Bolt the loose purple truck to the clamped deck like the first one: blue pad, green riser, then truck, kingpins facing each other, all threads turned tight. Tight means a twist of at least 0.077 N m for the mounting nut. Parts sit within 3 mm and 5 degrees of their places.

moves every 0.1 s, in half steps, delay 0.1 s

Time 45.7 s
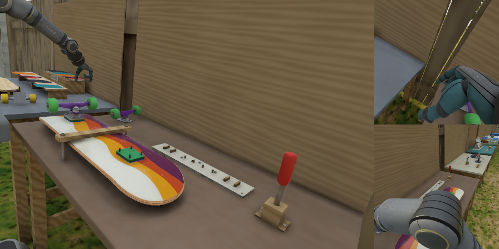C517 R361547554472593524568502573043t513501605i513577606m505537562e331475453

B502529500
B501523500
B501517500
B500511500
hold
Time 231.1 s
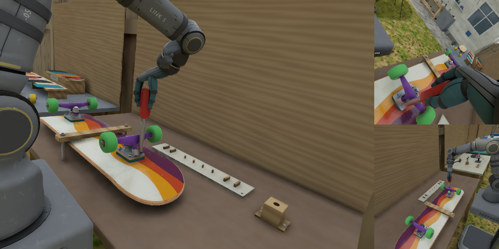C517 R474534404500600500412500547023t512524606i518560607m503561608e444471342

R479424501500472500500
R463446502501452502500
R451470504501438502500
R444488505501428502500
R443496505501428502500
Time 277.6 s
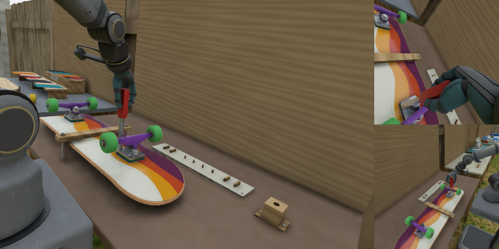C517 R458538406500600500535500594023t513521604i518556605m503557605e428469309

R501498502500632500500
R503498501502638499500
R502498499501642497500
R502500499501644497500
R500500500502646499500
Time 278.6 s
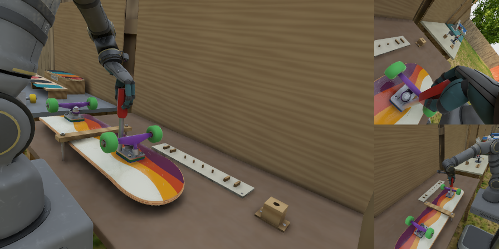C517 R458538406500600501570501428023t513521604i517556605m503557605e446472347

hold
hold
R502498499
hold
hold
hold
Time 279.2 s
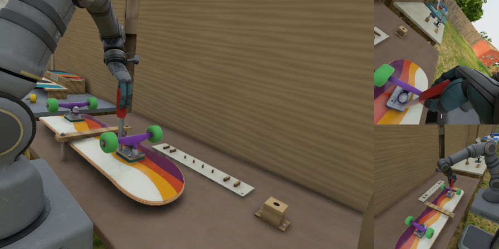C517 R457538406500600500552500414023t513521604i517556605m503557605e448475351

Rt501508498i500495499m500497499
R502498499500498500500t499500500i500499500m500499500
R502500499500490500500t500499500i500501500m500501500
R501500497500474500500t500499500i500502500m500502500
R503500497501434502500t500499500i500502500m500503500
R503500497501394502500t500498500i500503500m500503500
R504496499500364500500t500494500i500506500m500507500
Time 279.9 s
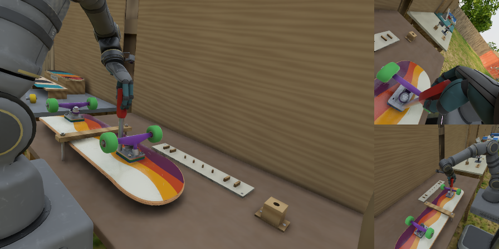C517 R458538406500600500569500428028t513518605i518558605m503559606e446473349

R504494499500352500500t500495500i500506500m500505500
R502494499499350498500t500497500
R503494501499350498500
R503496501500350500500
R503498503502352499500
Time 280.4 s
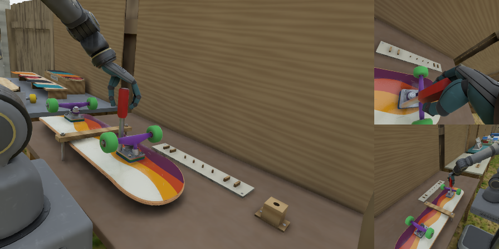C517 R458538406500600499596501527038t512514605i518565605m503565606e424467325

R503500503504360501500
R503500503504368499500
R503500503502376499500
R504498501502378499500
R504498501500376500500
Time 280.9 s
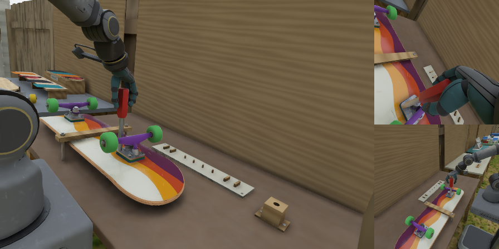C517 R457538406500600500530500595039t512514605i518565605m503565606e426469310

R503496501500370500500
R503498503502362499500
R503498501503354501500
R502500499504350501500
R502502499504350501500
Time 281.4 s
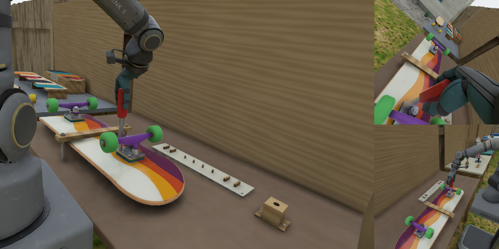C517 R457538406500600499437501578039t512514605i518565605m503565606e439467321

R502502499503350501500
R504502499501356502500
R504502499499398503500
R501500497499446503500
hold
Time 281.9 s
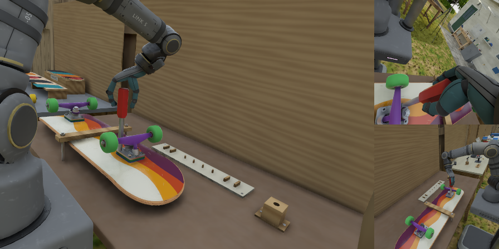C517 R458538406500600500400500492039t512514605i518565605m503565606e436473351

hold
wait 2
R504500499500496500500t500506500i500495500m501494500
R504500499500492500500
R502500499500490500500t500506500i500494500m500494500
R502500499500488500500t500505500i500494500m500495500
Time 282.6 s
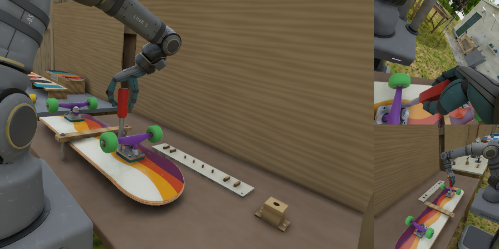C517 R458538406500600500401500487031t513518605i518561605m504561606e436474353

R502500499500488500500t500501500i500499500m500499500
R503500501500496500500t501511497i500493498m500496498
R500502500499538498500t502522493i500487496m500493497
R500502500499588498500t503526490i499484494m500491496
R499500498500624500500m500491496
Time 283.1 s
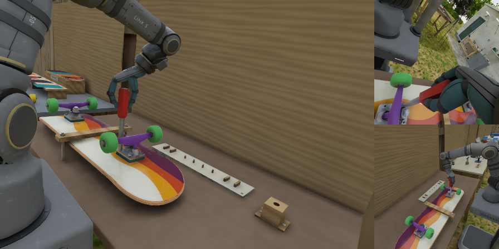C517 R458538406500600500401500485023t513522604i518557605m503557605e436474353

R502498499501640502500t503525490i499483494m501489496
R503496501501642502500
R503496503501642502500t502525491m501490497
R503498501500640500500t502523492i500485495
R503498501502638499500t502521493i500486496m500491497
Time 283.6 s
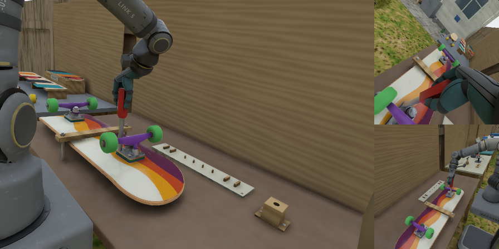C517 R457538406500600499432501573022t513522604i517556605m504557605e438467327

R503498501502630499500t502520493i500487496
R504500501504624499500t502519495i499488497m500492498
R504500501502618499500t502518495i499489497
R504500501502616499500t502517495m500493498
R503500503502618499500t501516496i499490498
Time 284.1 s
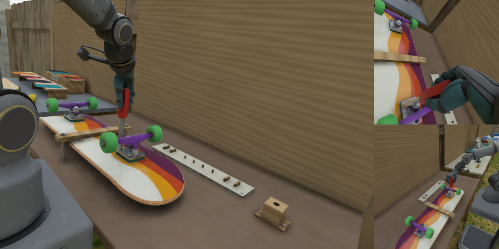C517 R458538406500600499520501598022t512522604i518556605m503557605e431469309

R501498504500622500500t501514496i499491498m501494498
R501498502500630500500i499492498
R501498502502638499500t502513497i500493498m501495498e514492578
R502498499502642499500t502512497
R502500499503644497500
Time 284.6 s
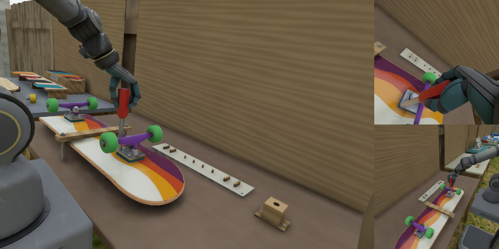C517 R458538406499600499590501544023t512521604i518556605m504557606e421468319

R502500499501644497500t502513496
R502502499501644497500t502514496i499492498m500494498
R502500499500644500500t502516496
R502500499500636500500t502518495i499490497m500493498
R502500499497596499500i499489497
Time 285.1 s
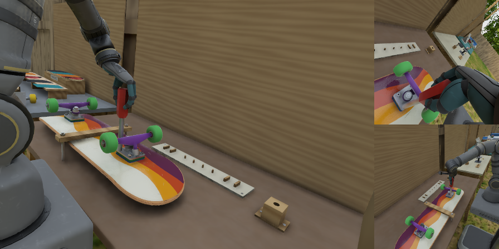C517 R458538406500600501583501444023t512521604i518556605m504557605e442471343

R502500499497550499500t504518495
Rt504514497i499492498
R501498497500504500500t504511497i500494498m500494498
Rm500495498
Rt503513497i500493498
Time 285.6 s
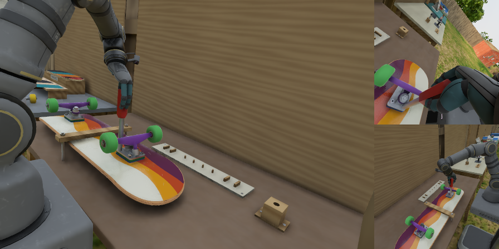C517 R458538406500600500552500415023t512521604i518556605m503557606e448475351

Rt501506499i499496499m500497499
Rt499500500i499500500m500500501
Rt499499500i500501500m500501500
R502500499500498500500t500499500i500502500m500502500
R502500499500472500500t500498500i500502500m500503500
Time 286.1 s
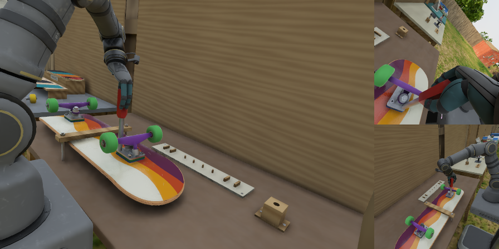C517 R458538406500600500552500414026t512520605i517557605m503558606e448475351

R501500497501426502500t500498500i500503500m500503500
R503498497501384502500t500494500i500506500m500506500
R503496497500360500500t500495500
R504494499499352498500
R503494501499350498500
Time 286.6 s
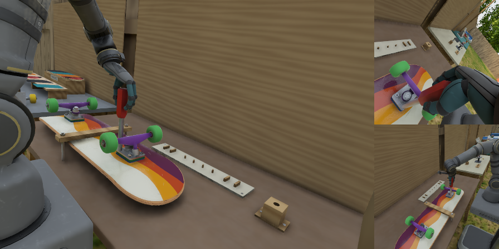C517 R458538406499600501589501454036t512515605i518563605m503564606e440470340

R503496501500350500500
R503498503500352500500
R503498503502356499500
R503500503504362499500m500500499
R503500501504370499500
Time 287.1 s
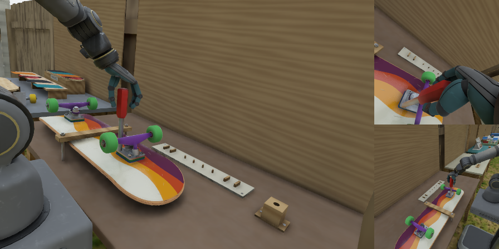C517 R458538406499600499582502558039t512513605i518565605m503565606e420469316

R503500501502376499500
R503498503502378499500
R503496503500376500500
R505498502500370500500
R504502499500360500500
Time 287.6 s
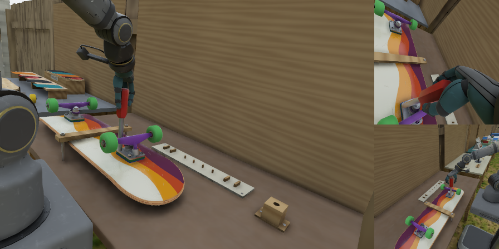C517 R457538406500600499503501600039t512513605i518565605m503565605e434469310

R504502499503380501500
R502500499504424501500
hold
hold
R504500499500498500500
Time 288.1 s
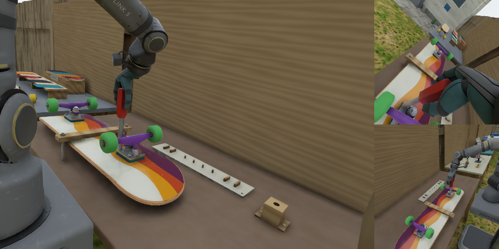C517 R457538406500600500436500577039t512513605i518565605m503565605e438467324

hold
hold
R502500499500502500500t501503500i500497500m500498500
R502500499500504500500t501509500i500492500m500492500
Rt501503500i500499500m500499500
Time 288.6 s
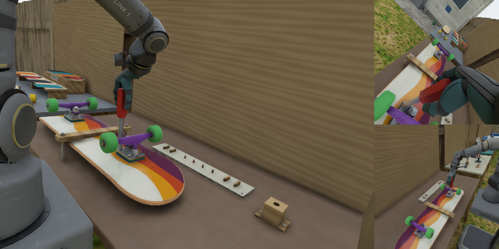C517 R458538406500600500435500576038t512514605i518564605m503565605e438467325

R503498501500504500500t501512498i500493499m500497500
R501498502500504500500t502522493i500486496m501493498
R501498502500506500500t502528490i499481494m501489497
R500496500i499481494
R502494499500508500500t503525490i499480493m500491497
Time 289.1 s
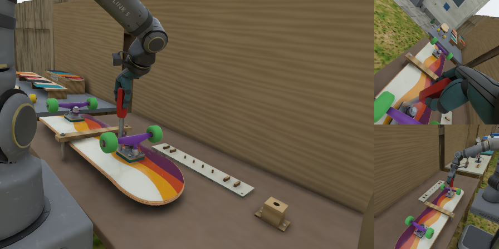C517 R458538406500600500438500578022t513524603i518558605m504558605e438467324

R502494499500526500500
R502496499500546500500
R502498499500560500500t503519494i500485496m500495499
R502498499502566499500
R503498501502568499500
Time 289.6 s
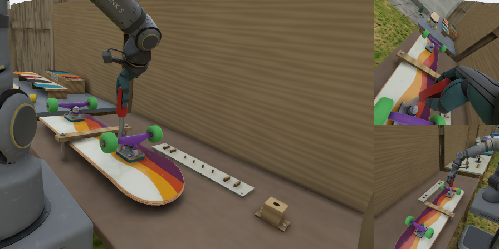C517 R458538406500600499457501590021t511524604i518558605m503557604e439468317

R503498501502564499500t506518494
R503498501500546500500t509520493i497485495m501495498
Rt510521492i497484495m501494498
Rt511522492
hold
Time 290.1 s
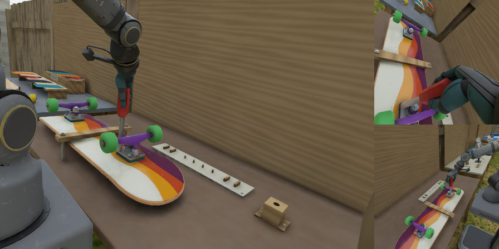C517 R458538406500600500494500600020t508524603i519557605m503557605e435469310

Rt512521492
hold
Rt506511497i499492498m500497499
R502500499t499500500i500499500m499500500
R502502499t500499500i500501500m500501500
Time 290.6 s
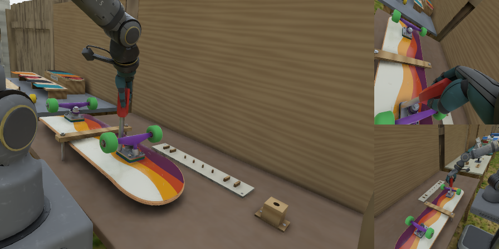C517 R458538406500600500495500600020t508524603i519557605m503557605e435469310

R502504499500500500500t500499500i500502500m500502500
R502504499500474500500t501499500i500502500m501503500
R502504499500432500500t501498500i500503500m500503500
R503500501500416500500t503491500i499507499m500507500
R503498503503438501500t503492501i499505500m500505501
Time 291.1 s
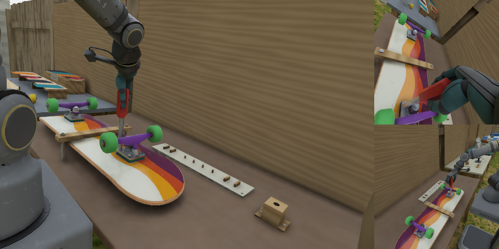C517 R458538406500600499481501598026t508521604i519560606m503560605e437468312

R503498501503470501500t503494500m500503500
Rt503498500
R502498499500498500500t502499500
hold
hold
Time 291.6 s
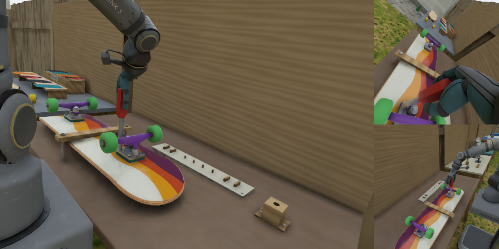C517 R458538406500600501455499589039t512514604i518565605m503565605e439468317

Rt501505501i500495500m500496501
Rt501507501i501497501
Rt501507501i500497501
Rt501508500i500497501m500497501
Rt501509499i500496500m500496501
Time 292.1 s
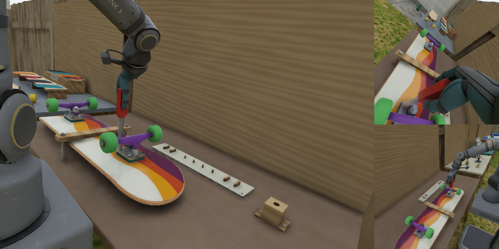C517 R458538406500600500455500589030t513519605i519562606m503561606e439468317

Ri500495500
Rt501511498i500494499m500495499
Rt501511498m500494499
Rt500511498m500495499
Rt500511497m500497499
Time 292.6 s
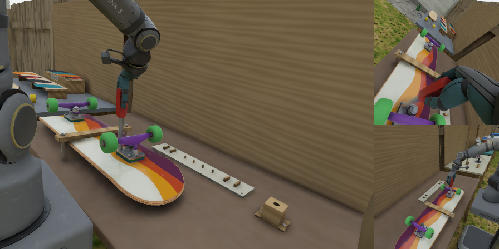C517 R458538406500600500455500589022t514525605i519560607m503557607e439468317

Rt499512497
hold
hold
R502490499
R502476499
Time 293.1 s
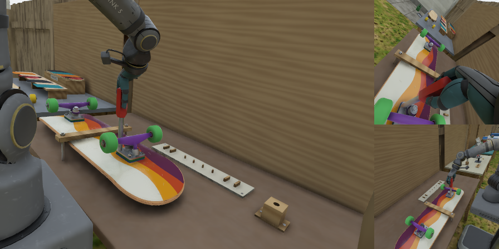C517 R458538406500600500455500589021t512526605i519561607m503558607e439468317

R502456499
R502440499
R505426502500492500500
R510422509498482501500
R519440519499462503500
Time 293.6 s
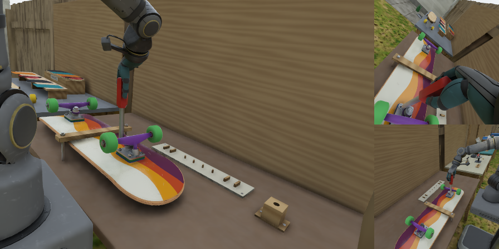C517 R458529406500600501454500589021t512526605i519561607m503558607e439468315

R526466527499446503500
R533486533501436502500
R533494533501434502500
R529498528501442504500
R524500521501454504500e500526597
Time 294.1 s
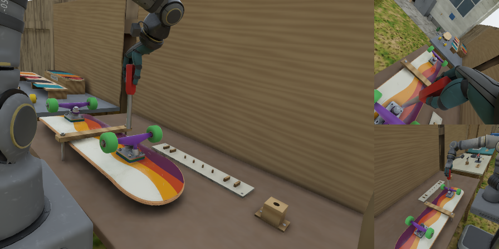C517 R463521411499600500425500566021t512526605i519561607m503558607e437468335

R515500512501472502500e499518559
hold
hold
hold
hold
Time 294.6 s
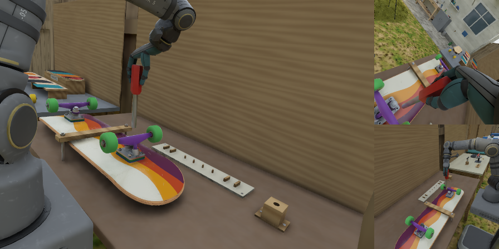C517 R466521414498600500413498549021t512526605i519561607m503558607e437472348

R503514497501508502500
R502532495501514502500
R502552493501514502500
R501564496501510502500
R501562497
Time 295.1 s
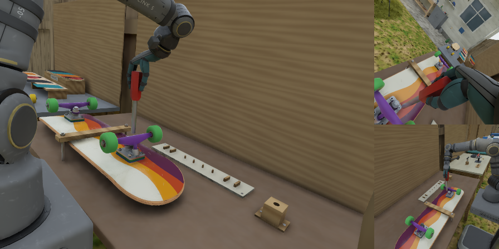C517 R466527414497600500416498555021t512526605i519561607m503558607e437471346

R502550499
R502528499
hold
hold
hold
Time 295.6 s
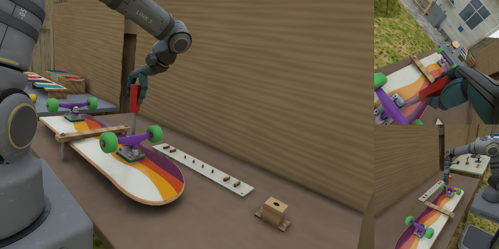C517 R466535414497600500417497556021t512526605i519561607m503558607e437472347

R502500499
R502502499
hold
R500502500
R500504500
R502504499
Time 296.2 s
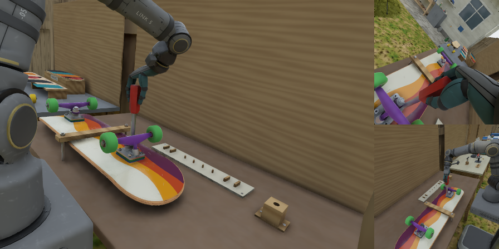C517 R466536414497600500417497556021t512526605i519561607m503558607e437472348

R502504499
R502504499
hold
R502502499
hold
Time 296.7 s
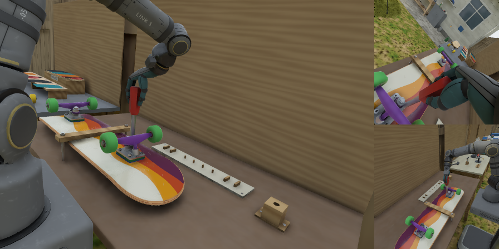C517 R466537414497600500417497556021t512526605i519561607m503558607e437472348

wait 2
R499500498499496498500t500501500i500497500m500498500
R497502499501492497500t500499500i500499500m500499500
R495504498501488497500i500501500m500501500
R496504499501488497500t500499500i500502500m500502500
R497504499499488496500i500502500m500502500
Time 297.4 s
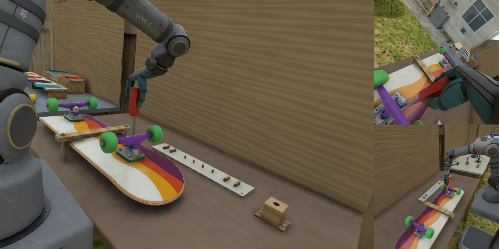C517 R465537414498600501415498552024t512524605i519562607m503559607e437472348

R497504499
R497504499499510498500
R497502499499534498500t500498499i499497499m500498499
R500500500499576498500t501499499i499496499m500497499
R501496502500612500500i499496499
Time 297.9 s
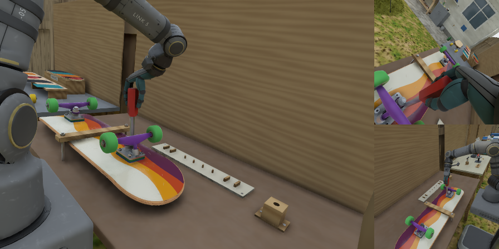C517 R464538414500600500419500558025t512523605i519562607m503559607e437471347

R501496502500632500500
R503496501502632499500t501501500i499495499m501497499
R503496503502624499500t501507498i499493498m501496498
R503496503504614499500t502513497i499490498m501495498
R503496503504608499500t502515496i499490498m500495499
